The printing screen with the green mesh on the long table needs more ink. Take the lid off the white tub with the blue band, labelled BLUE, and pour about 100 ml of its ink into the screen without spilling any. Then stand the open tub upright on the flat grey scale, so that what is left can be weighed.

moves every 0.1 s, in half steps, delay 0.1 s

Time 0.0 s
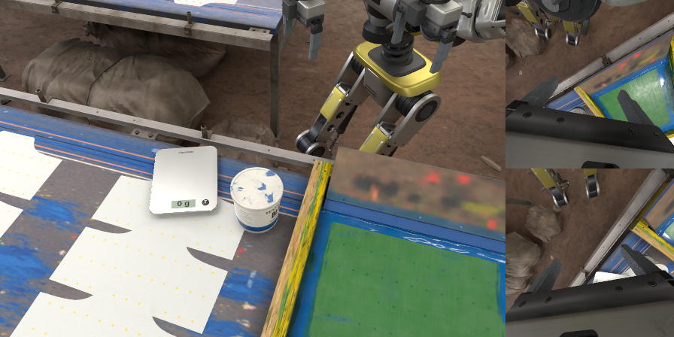C549 R528651475500600500545500411110e498609539 L586635440500600500546500411110e654596423

hold
R499502498501504497500 L496502501504498501500
R499506496501510491460 L492508503511494502500
R497514491504522482460 L482516504523486507500
R492518484507534470460 L470526506537476509500
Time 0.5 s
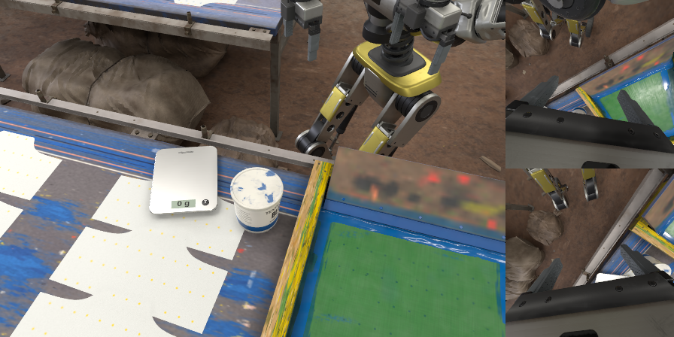C549 R528651474505600501540499408092e498610539 L584637441498600506549506413110e654597421

R490524476509544463460 L460534507549468509500e495556461
R488528472510552456464 L450538509558464510500e498568463
R490530470512556454500 L446540508560462509500e500566470
R487530468512556454500 L441542507561460505500e501544483
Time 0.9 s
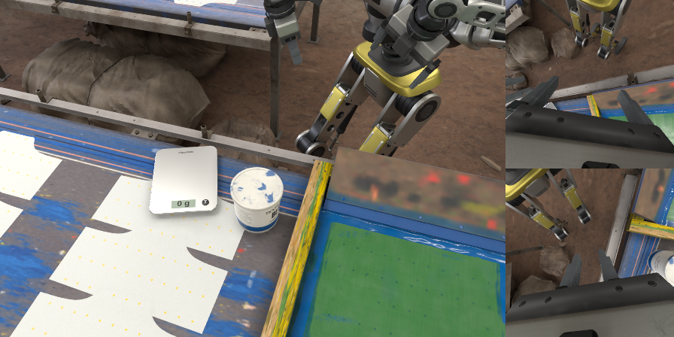C549 R526657469534594501506499400032e495618538 L575644442486590542566540436110e653609414

R486526465512554454500 L439542508560460503500
R483526463513554451500 L437540509561460500500
R483526462513554451500 L432540506561460498500
R480526460514556453500 L428542506560460496500
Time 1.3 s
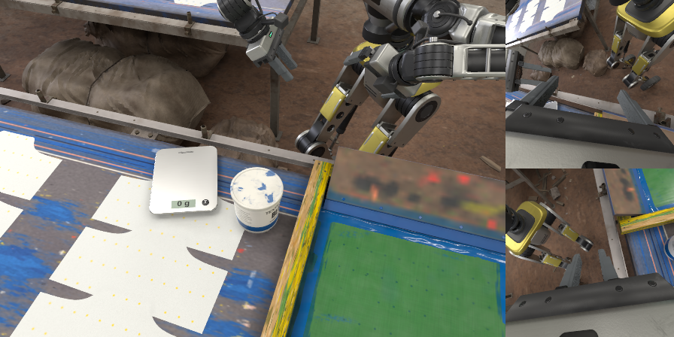C549 R523663461563577489467514407032e493630538 L562653444468563571578560482110e652617410

R478524459514554453500 L426542506561460492500
R475524458514554453500 L422540506560460490500
R473524457515554452500 L417540505559458486500
R470524455515552451500 L413540504557458481500
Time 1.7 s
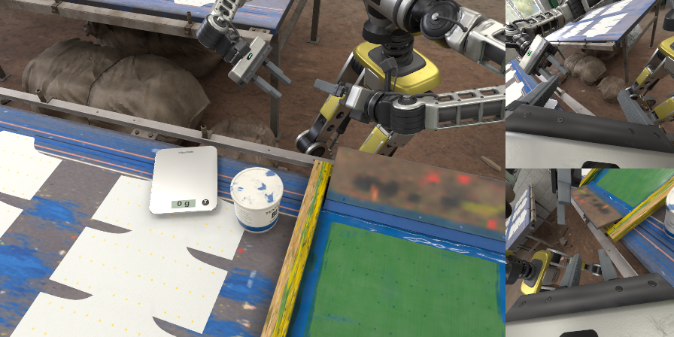C549 R518668452578553467442540429032e493642540 L545662445447531579579552533110e645628404

R467524454515552451500 L413540504555460475500
R467526452517552450500 L412538503552462472500
R465526453517550450500 L418536501547464469500
R460528452516550448500 L425532496540468467500
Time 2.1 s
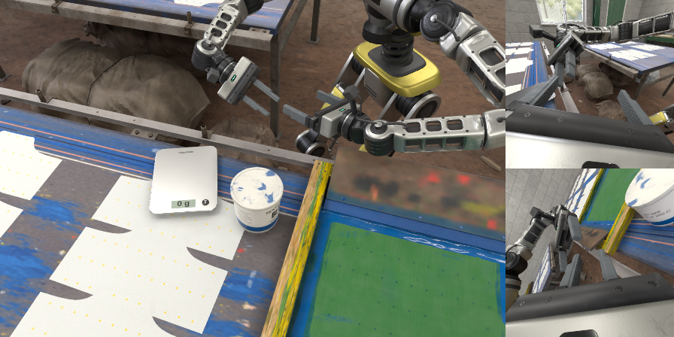C549 R511673442576529441441570459032e494654542 L526671446429512570571516569110e636645400

R458528451516550448500 L435528497533472466500
R456528452516550448500 L446522497529476467500
R457528453516548448500 L454518497524478471500
R455530454516548448500 L463518496520480472500
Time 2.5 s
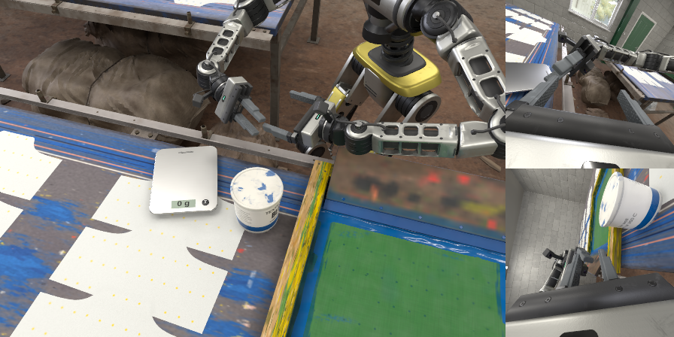C549 R501680431557511419464593488032e497663542 L513677445420515558555481581110e627654399

R462526462513540458500 L468516494514480474500
R475518475509528471500 L476516491509480476500
R481512481507522478500 L480514490507478478500
R487510486506514485500 L484512491506478481500
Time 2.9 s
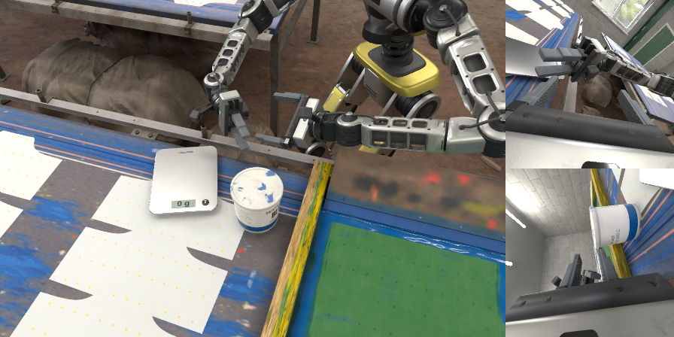C549 R494684424536506407491600503032e500669542 L506681444416526547537464586110e620650397

R494506494502506493500 L488512489505478484500
R497502497501504496500 L490512489503478484500
L490514489501480483500
R499500498499502498500 L489514487499478484500e466450499
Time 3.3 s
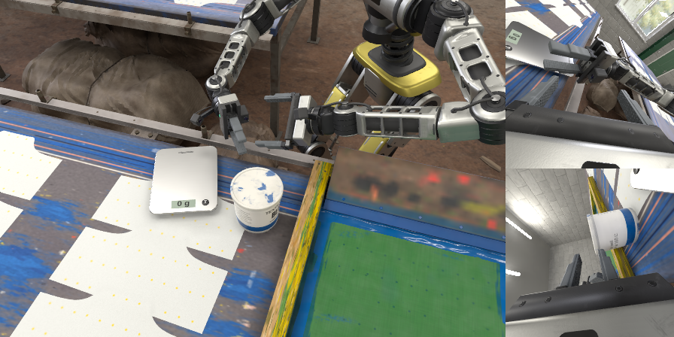C549 R492686423532505405498600505032e501670541 L504683442413533536520458588110e613638395

L490520482497466478500e455458505
Re496494501 L491528473494450470500e439460508
L497534461485438469500e434480510
L507536451478436474500e431506513
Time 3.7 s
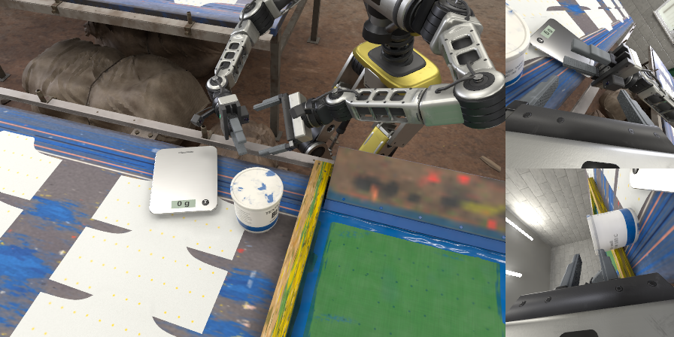C549 R492686423531505405499600505032e501670541 L501688437414551506483460590110e603628396

L518538441472436480500e432520512
L524540422465434489500e426526519
L527538423461444498500e429528522
Re499500503 L530534422458452506500e455554515
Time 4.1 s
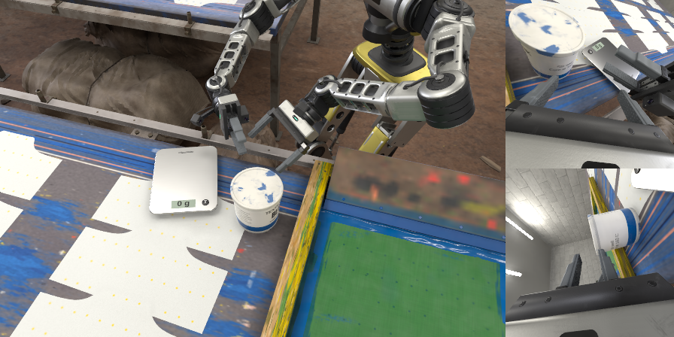C549 R492686423531505405498600504032e501669541 L505696424429556457440484578110e588631399

L529528431461464509500e478564510
L528524446469476508500
L518514466479488505500
L507506485489494504500e501520502
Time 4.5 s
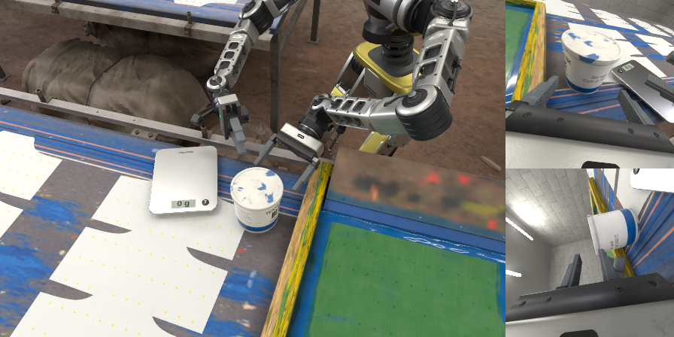C549 R492686423531505405499600505032e501670541 L512702410440537429423499564110e582641401

L502502495e504516501
hold
L500500500
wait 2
L497500497
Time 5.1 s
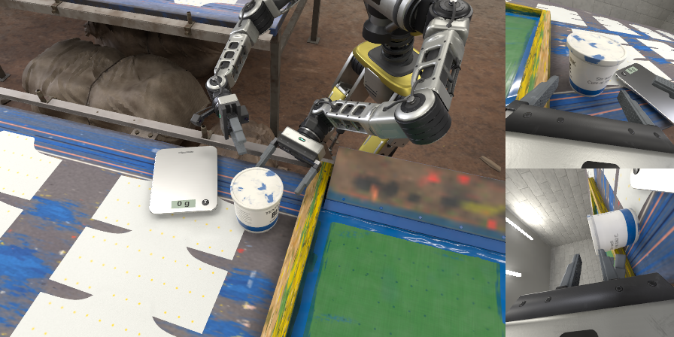C549 R492686423531505405498600505032e501669541 L512702409441534427422500563110e582644402

L493502492
L485502482
L478504474
R499500498 L473506469
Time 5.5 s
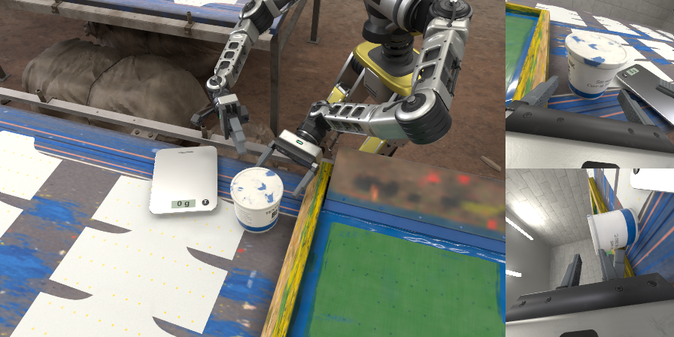C549 R492686423531505405498600505032e501669541 L510702406441534427422500563110e582644402

R501502496 L472510467
R503504490 L473514469
R504508486 L476518472
R505510477 L478516474
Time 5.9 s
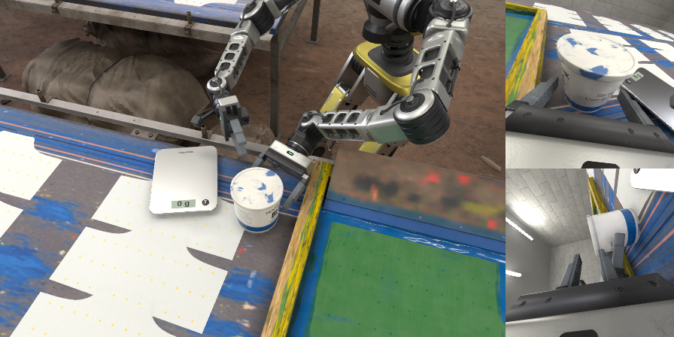C549 R493686421531505405499600505032e502669540 L504705399441534427422500563110e582644402

R505512471 L478514474
R507512470 L481512475
R504512475 L483510481
R504508482 L487506486
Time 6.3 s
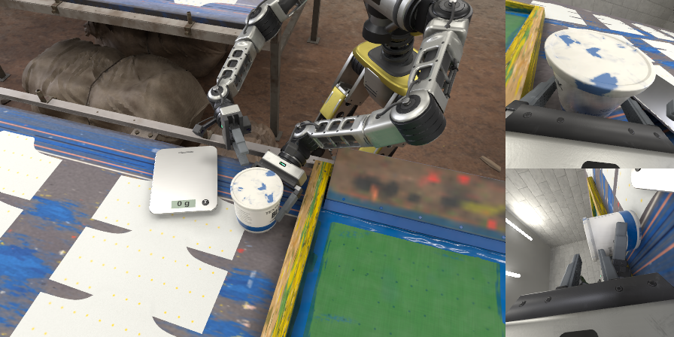C549 R494689415531505405499600505032e506669532 L500708393441534427422500563110e581645403

R502506489 L492504490
hold
R499500498
L500500500500500500460
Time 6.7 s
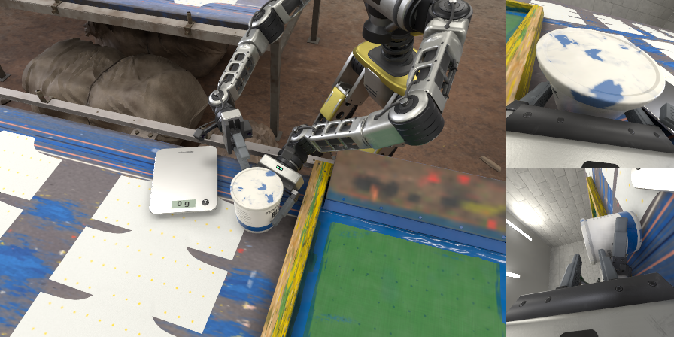C549 R494690413531505405498600505032e508669528 L498709392441534427422500563110e580646403

L500500500500500500460
L500500500500500500490
L500500500500500500490e494496502
L500500500500500500490
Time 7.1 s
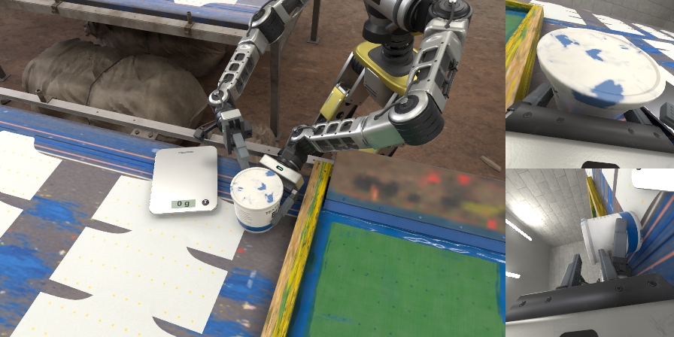C549 R494690413531505405499600505032e508669528 L498709392441534427422500563105e580646403

hold
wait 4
R501500497
R502500493
R506500485
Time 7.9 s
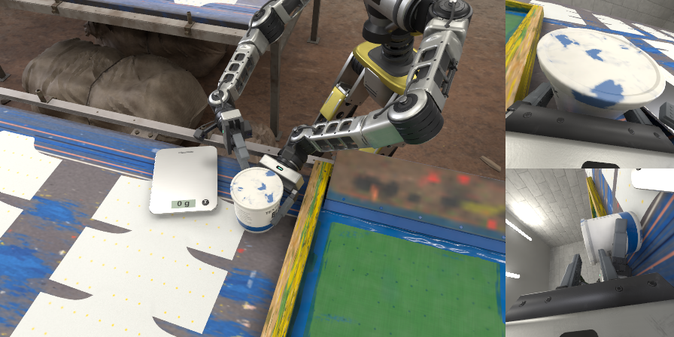C549 R494690413531505405498600505032e509669528 L498709392441534427422500563105e579645403

R506500481
R507500478
R506500481
R506500485
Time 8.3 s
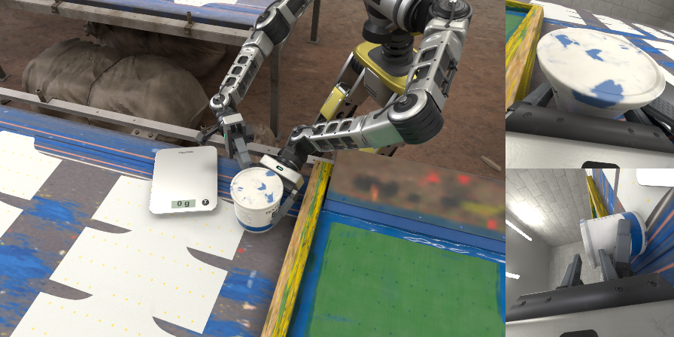C549 R496690409531505405499600505032e512667522 L498709392441534427422500563105e579645403

R503500490
hold
hold
hold
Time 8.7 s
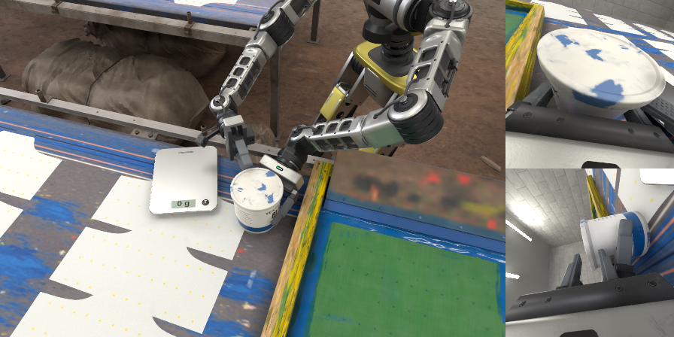C549 R496690408531505405499600505032e515665518 L498709391441535427422499562105e580645403

R503500497500500500468
hold
R503498497500500500500
R503502497
hold
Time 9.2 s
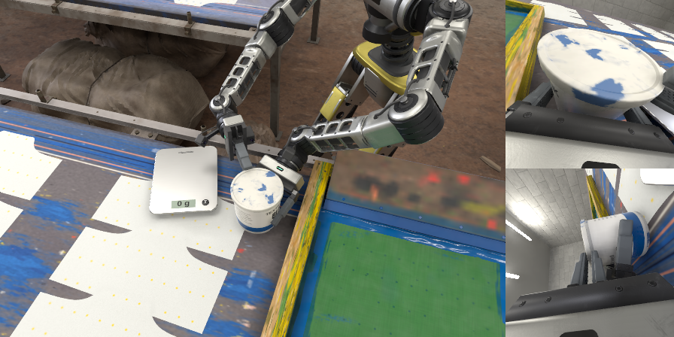C549 R496690408531505405498600505008e515665518 L498709391441534427422499562105e580645403

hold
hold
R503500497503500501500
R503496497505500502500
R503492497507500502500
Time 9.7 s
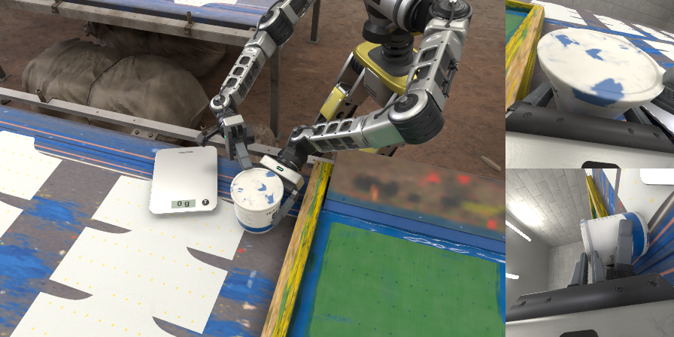C549 R496690408531506405498600506008e514665519 L498709391441534427422499562105e580645403

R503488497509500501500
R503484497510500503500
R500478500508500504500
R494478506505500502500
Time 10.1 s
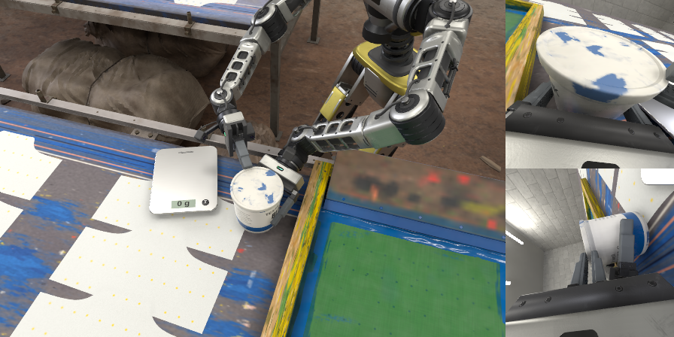C549 R496687407530513406496599513008e510664522 L498708391441534427422498563105e580645403

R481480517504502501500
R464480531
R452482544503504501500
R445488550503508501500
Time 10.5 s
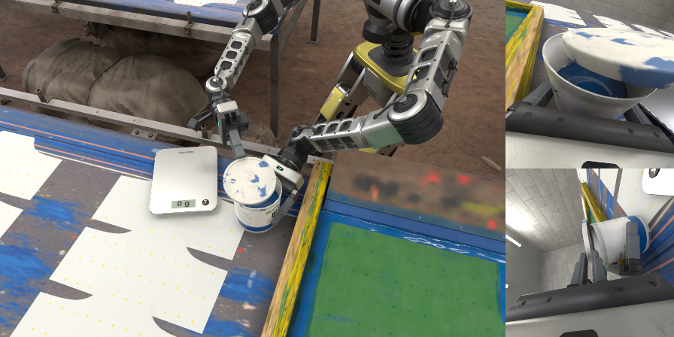C549 R491683412529516406495599515010e504661528 L498709392441534427422500563105e579645403

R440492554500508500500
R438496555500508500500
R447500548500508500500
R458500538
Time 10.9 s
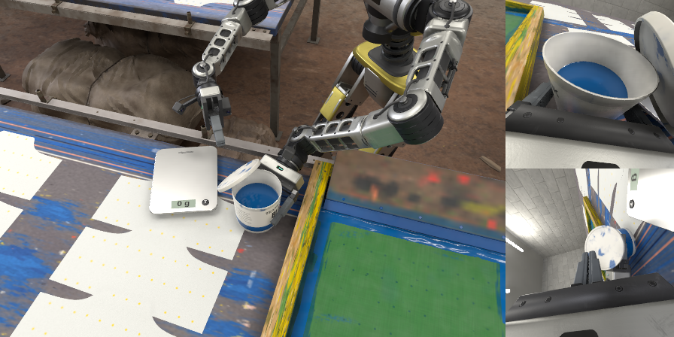C549 R478681424523517404496599517000e497660539 L498709392441534427422500563105e579645403

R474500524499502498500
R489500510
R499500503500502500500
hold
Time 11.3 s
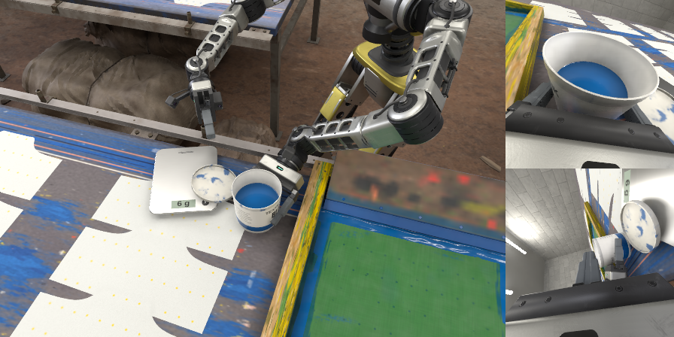C549 R473681428521517404497599516000e495660544 L498709392441534427422500563105e579645403

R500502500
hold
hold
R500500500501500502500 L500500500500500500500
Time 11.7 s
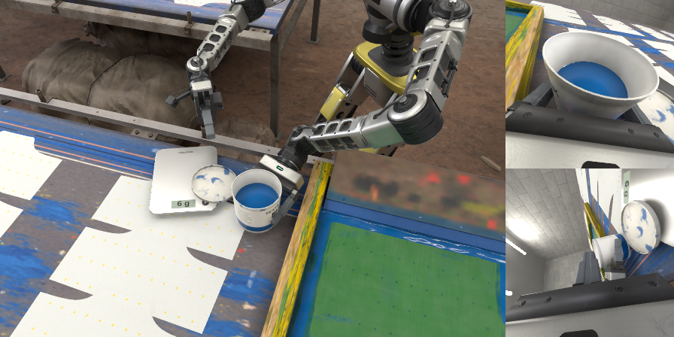C549 R473681428520517404497599516000e495660544 L498709392441534427422500563105e579645403

R497504499504500507500
R492508496510498516522
R487516494517498530500
R484524491526496544500
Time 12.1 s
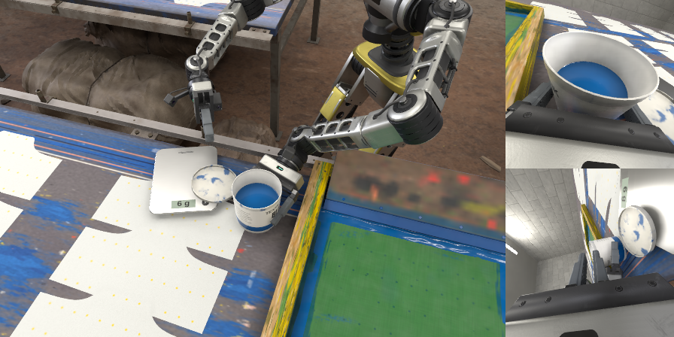C549 R472683427519523405488597521022e495658543 L498709392441533427422500563105e579646403

R480530490531496555500
R477534489536494562500
R476536491538494563500
R475536494538496563500
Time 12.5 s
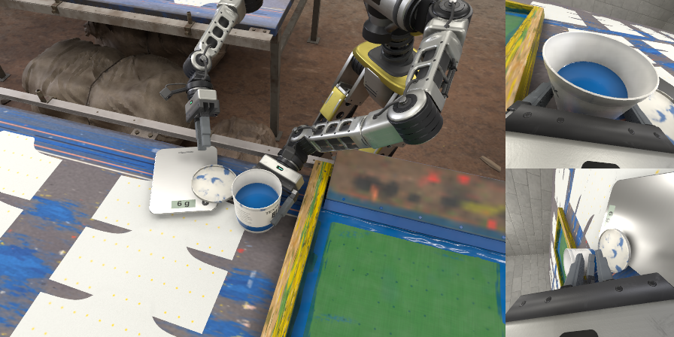C549 R468690425507551414449576541022e495648537 L498709392441533427422500563105e579646403

R476538498536496564500
R478536499536494564500
R481534500535496560500
R483532499531496553500e538478449
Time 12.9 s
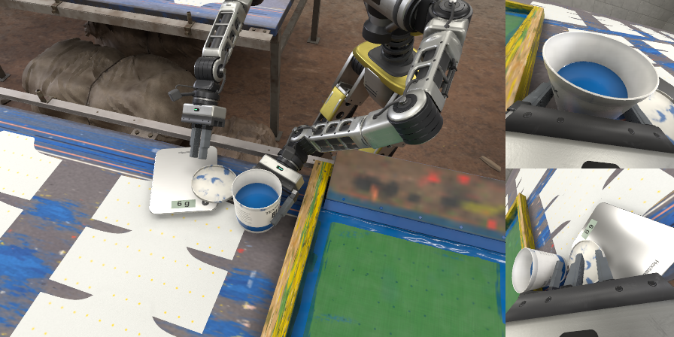C549 R463697424481570431421531553022e499637527 L498709392441533427422500563105e579646403

R490530501524498540500e529498467
R492524503515500526500e518506479
R496516501507500514500e509508489
Re499508498
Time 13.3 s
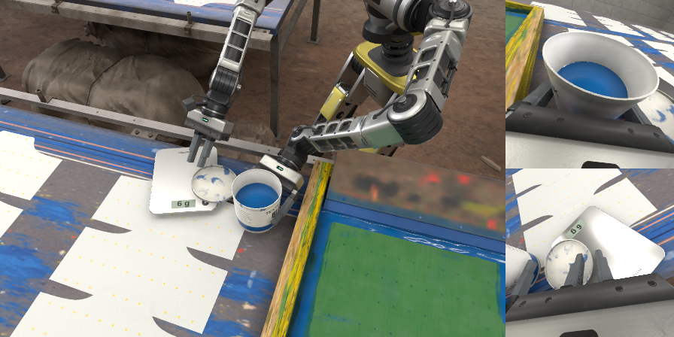C549 R461703425462572441416501555022e506635519 L498709392441533427422500563105e579646403

R500504500
hold
hold
R502500499
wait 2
R499502498
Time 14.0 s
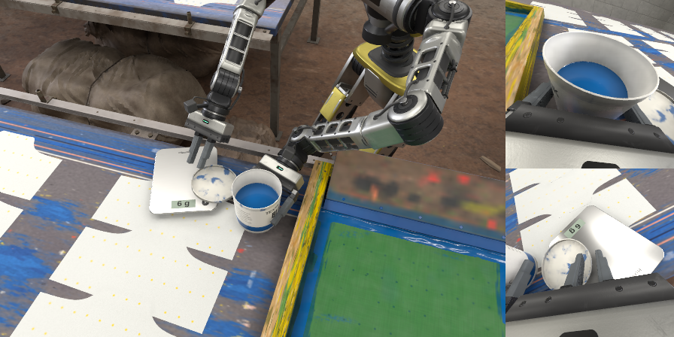C549 R461704425462572442416500555022e506636519 L498709392441533427422500563105e580646403

R499506496
R498512494
R498518494
R497520497e504534499
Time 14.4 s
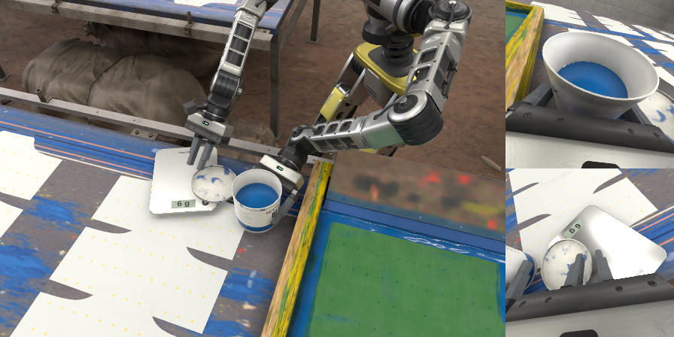C549 R461705424462572442416500555022e506638518 L498709392441533427422500563105e580646403

R497522497
R496516499
R499510498
hold
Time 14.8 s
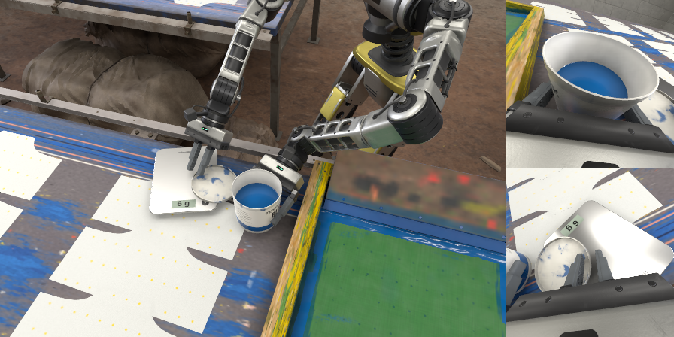C549 R460709423462572442416500555022e508644517 L498709392441533427422500563105e579645403

hold
hold
R500500500500500500478
hold
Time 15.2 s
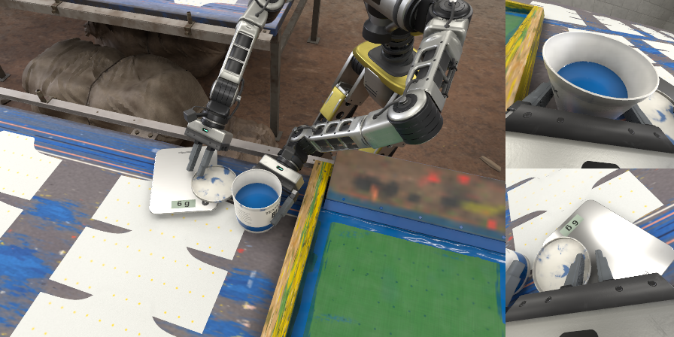C549 R460710423462572442416500555022e508645517 L498709392441534427422500563105e579645403

hold
hold
hold
hold
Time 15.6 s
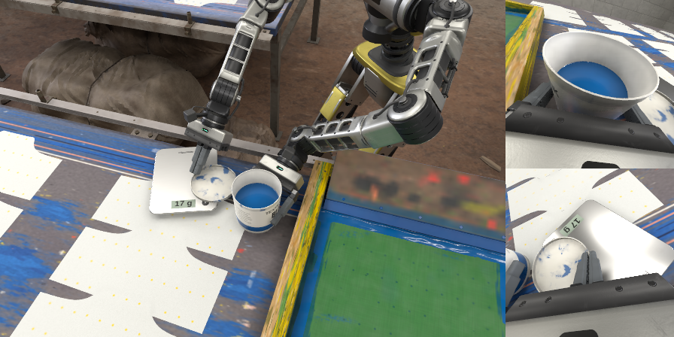C549 R460710423462572442416500555001e508645517 L498709392441534427422500563105e579645403

R500498500
hold
R500492500e494504506
R500486500
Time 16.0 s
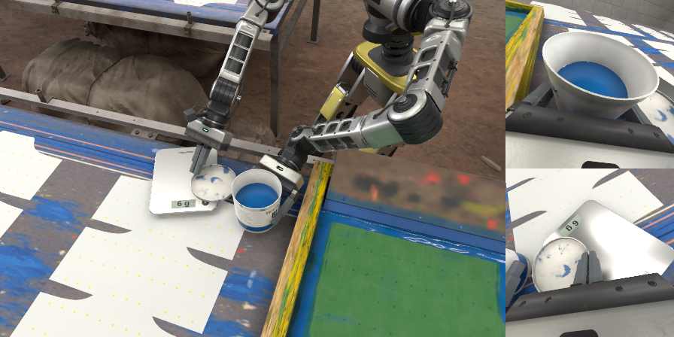C549 R460710423462572442416500555001e508645517 L498709392441534427422500563105e579645403

R500480500
R500474500
R500476500
R498482501
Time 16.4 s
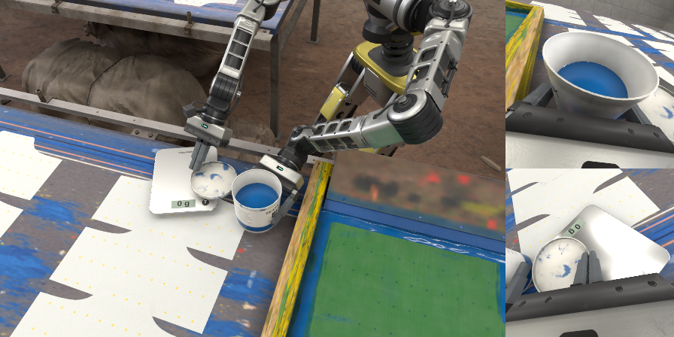C549 R460705423462572442416500555001e506643519 L498709392441534427422500563105e579645403

R500490500
R500496500
hold
hold
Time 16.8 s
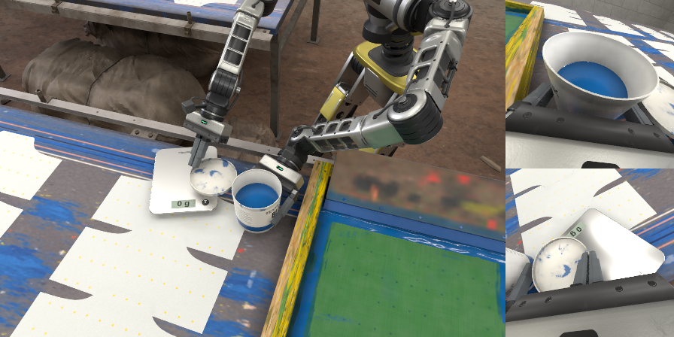C549 R460703423462572442416500555001e506641519 L498709392441534427422500563105e579645403

L500496500
L500488500
L503470497
L506448494
R504498501 L516432486501498504500
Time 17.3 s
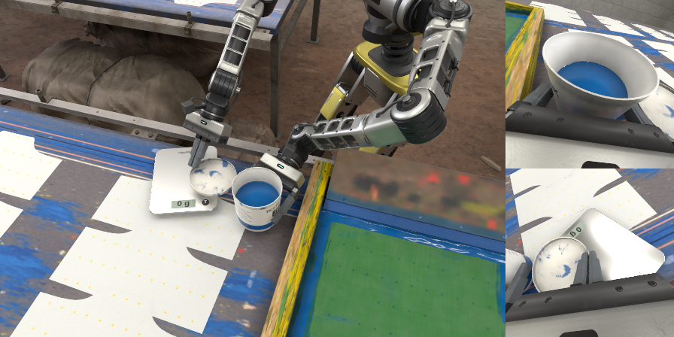C549 R460703423462572442416500555001e506641519 L499705391441535427422500563105e581644402

R508500499 L528422476502496506500
R520500497 L544428462503492508500
R536502494501500497500 L557440451503490509500
R552506491e501492502 L567454441506490511500e585480482
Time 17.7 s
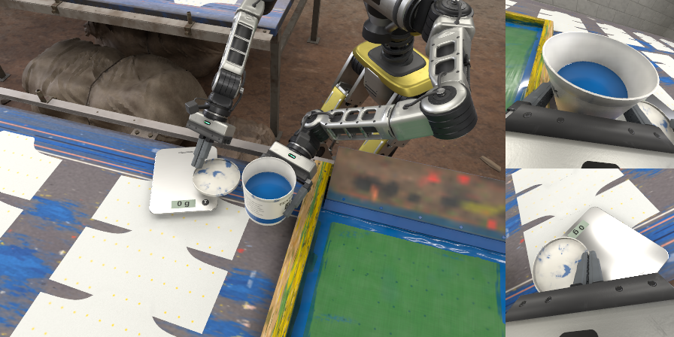C549 R463703423462572442416500555001e505640519 L506691385443534425420495560105e591637398

R566512488e502498499 L572466438506488513500e589486489
R570520489499500498500e503508497 L575480436506488513500e589498495
R569528487e509514495 L577490436506488511500e588504498
R559536488499498498500e512522492 L579498435506488511500
